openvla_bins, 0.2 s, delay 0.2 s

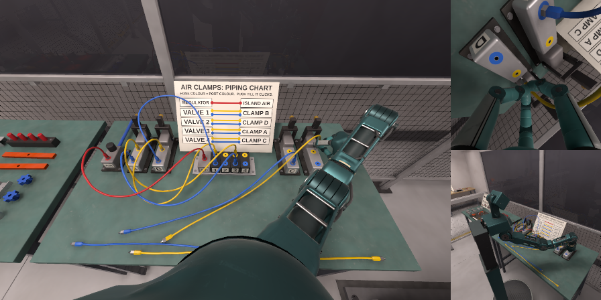R 375 -15 714, -24 1 97, -28 -96 -6, 0, tips 0 1 147, 10 6 150, -10 6 150. Base. Head 13 51. Camera 650, 0 -63 -78

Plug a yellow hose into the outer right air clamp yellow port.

128 131 130 130 128 130 58 128 128 128 128 128 128 128 128 128 128 128 128 128 128
